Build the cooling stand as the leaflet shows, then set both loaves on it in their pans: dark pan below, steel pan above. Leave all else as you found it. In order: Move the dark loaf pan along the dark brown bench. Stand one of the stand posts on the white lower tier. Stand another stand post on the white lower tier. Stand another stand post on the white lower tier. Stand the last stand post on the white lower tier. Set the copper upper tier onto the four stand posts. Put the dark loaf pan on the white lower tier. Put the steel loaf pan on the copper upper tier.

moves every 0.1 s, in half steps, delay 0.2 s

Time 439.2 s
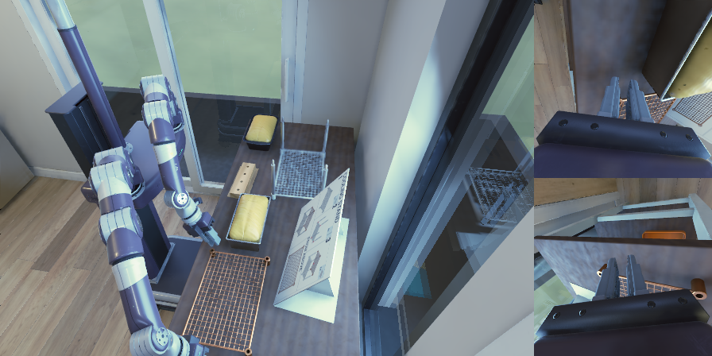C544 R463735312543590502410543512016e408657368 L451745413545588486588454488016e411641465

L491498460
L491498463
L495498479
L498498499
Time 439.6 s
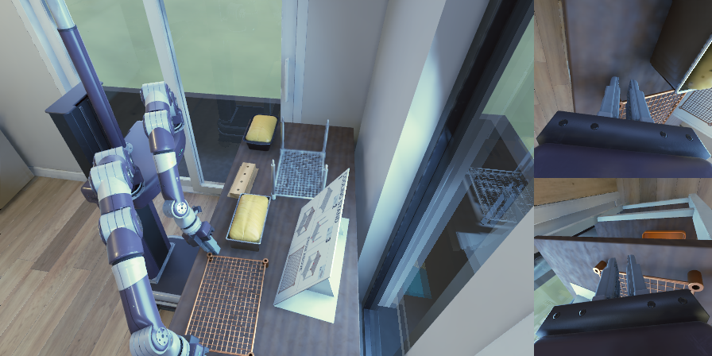C544 R462735312543590502410543512016e408657368 L450746405545588486588453488016e411646461

R498496503
hold
hold
hold
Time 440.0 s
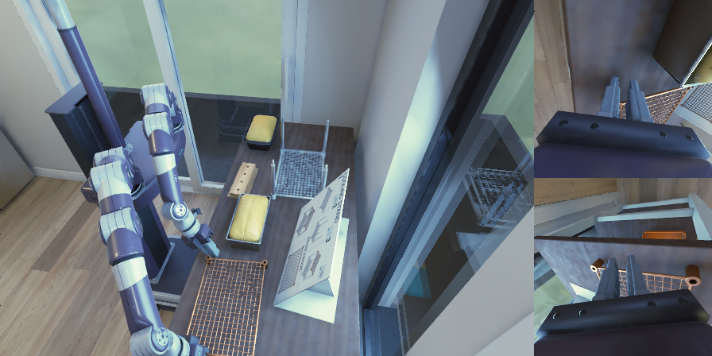C544 R462735312543590502410543512016e408656368 L450746405545588486588453488016e411646461

R501508506 L522498500500498500500
R503520509 L546496500500496500500
R507528512 L563498499500494500500
R505532513 L570498499498494499500
R504532515 L570498499498494499500
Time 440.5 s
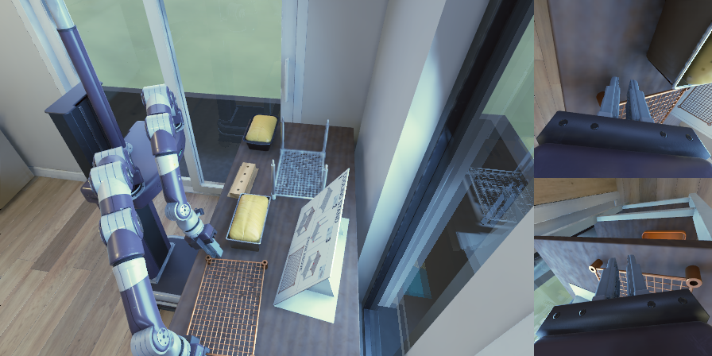C544 R463738313543590503410543512016e409659368 L456746404545588487588454489016e415648461

R504528515 L565496496498494499500
R503520517 L549496492
R501512520 L529496489500498500500
R499504519 L511496488
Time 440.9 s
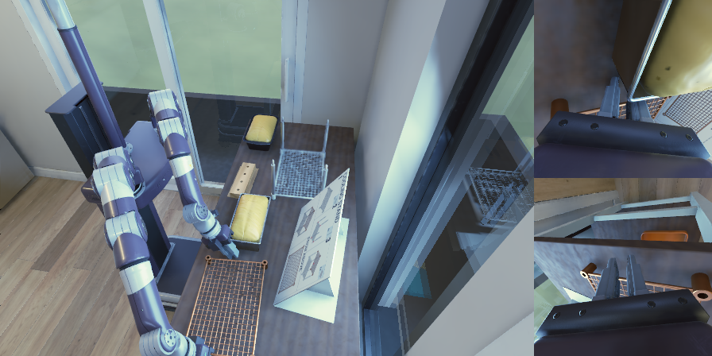C544 R464745315543590503410543512016e410662369 L471746403545588489588454494016e422653461

R500498514 L500498490
R501496513 L496498492
R499496512 L497498493
R499498512 L499498494498500499500
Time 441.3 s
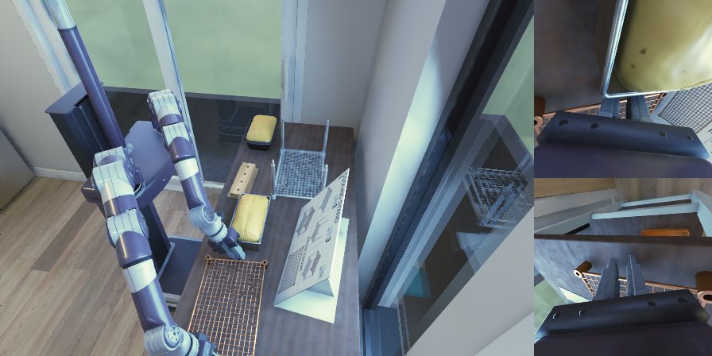C544 R465746318543590502410543512016e410660370 L473746400545589490589454494016e423657460

hold
hold
R501476513503500499500 L497474493
R500448514 L497448493
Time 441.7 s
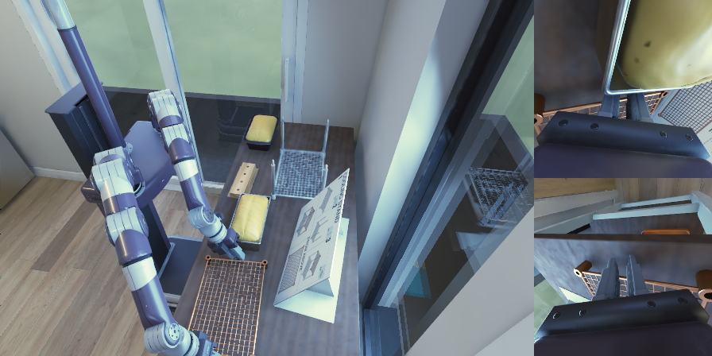C544 R465746318543590501410543512016e410659370 L473746400546588490588454494016e423657460

R500422517 L498418496
R500412522 L496404502
R500400524 L498392503
R501396527 L500390507
